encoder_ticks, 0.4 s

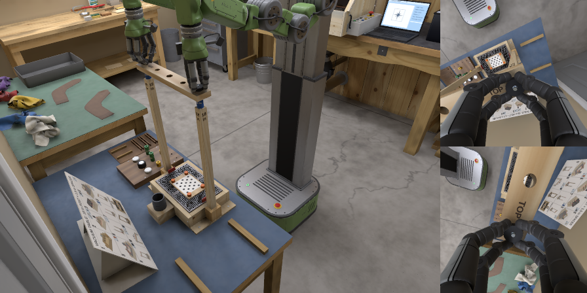R joints -8 70 39 3 59 -147 48, 682 -119 1262, 0 0 -100, 95 32 0, 5, tips 19 -11 145, 18 11 145, -18 8 145, -18 -9 145. L joints 1 66 39 12 70 -159 -46, 680 208 1262, 0 0 -100, 42 91 0, 4, tips 20 8 146, 18 -11 146, -18 -10 146, -18 13 147. Torso joints 814. Base. Camera 1171 916 1663, -50 -63 -60, -75 65 -6
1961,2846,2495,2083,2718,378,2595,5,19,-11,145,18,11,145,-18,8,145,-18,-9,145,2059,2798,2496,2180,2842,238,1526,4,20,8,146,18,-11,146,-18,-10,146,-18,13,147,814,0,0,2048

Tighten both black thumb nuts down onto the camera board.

1964,2842,2511,2052,2695,416,2791,0,18,-2,141,19,-1,140,-17,-4,140,-17,2,141,2060,2784,2489,2205,2858,221,1309,5,19,9,146,18,-12,146,-18,-11,146,-18,11,146,821,0,0,2048
